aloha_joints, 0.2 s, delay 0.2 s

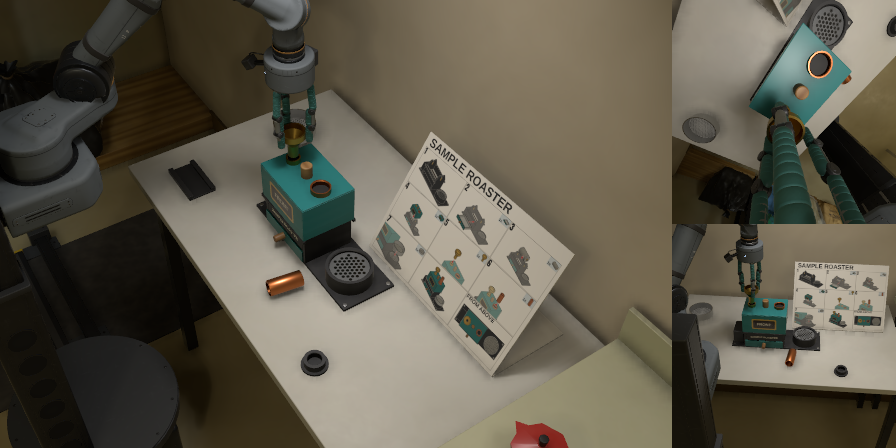R joints -24 55 33 89 -19 69 -37, 550 -136 250, 0 0 -100, -21 -98 0, 55. Torso joints 776. Base. Camera -123 -1347 1368, 38 59 -71, 84 -54 0
[-0.426, 0.952, 0.569, 1.546, -0.331, 1.207, -0.650, 0.43, 0.776, 0.000, 0.000, 0.000]

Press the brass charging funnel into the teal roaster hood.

[-0.473, 1.012, 0.609, 1.543, -0.317, 1.162, -0.649, 0.36, 0.775, 0.000, 0.000, 0.000]
